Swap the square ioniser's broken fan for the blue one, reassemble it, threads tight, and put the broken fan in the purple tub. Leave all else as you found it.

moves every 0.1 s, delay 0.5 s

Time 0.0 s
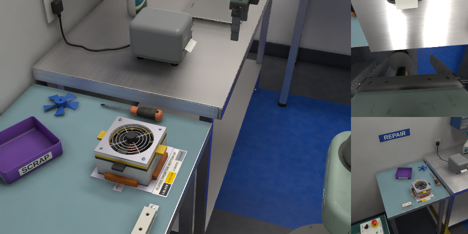C541 R550651523500600500533500594110e610569460

hold
R501500500
R503500499 B502500500
R505500498 B505500500
R507500497 B508500500
R509500497 B510500500
R511500496 B511500500
R513500496 B512500500
R514500495 B514500500
R514500495 B515500500
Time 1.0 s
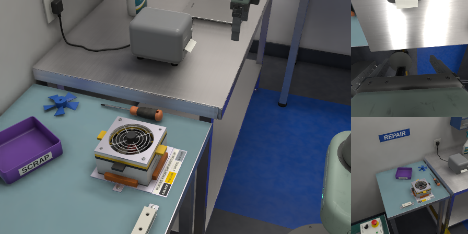C541 R550651523500600500533500594110e610568459

R514500495 B515500500
R515500495 B515500500
R515500495 B515500500
R514500496 B514500500
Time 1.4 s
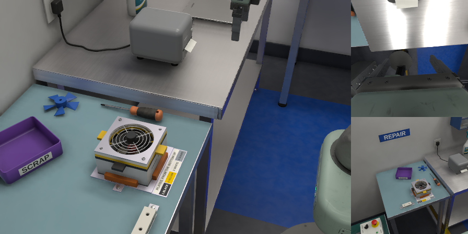C541 R550651523500600500533500594110e608567458

R513500496 B513500500
R511500496 B511500500
R509500496 B509500500
R507500497 B507500500
